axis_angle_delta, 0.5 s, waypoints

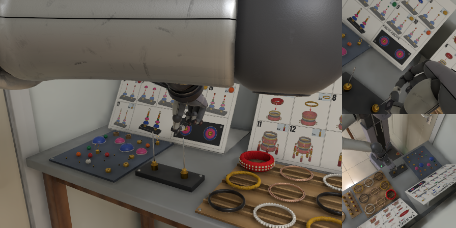R 442 -213 919, 3 26 -97, 99 -13 0, 3, tips 15 27 90, 15 48 92, 6 37 56, -8 35 50. Base. Camera -114 -461 1143, 86 42 -29, 43 -90 -3

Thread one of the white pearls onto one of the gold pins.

position: 0.0 -0.3 -1.1; rotation: -0.91 0.21 -0.35 0.1; gripper: 0.1; thumb: -0.1 0.3 -0.1; index: 0.0 -0.3 -0.1; middle: 0.0 0.0 0.0; ring: 0.0 0.0 0.0
base: 0.0 0.0 0.0
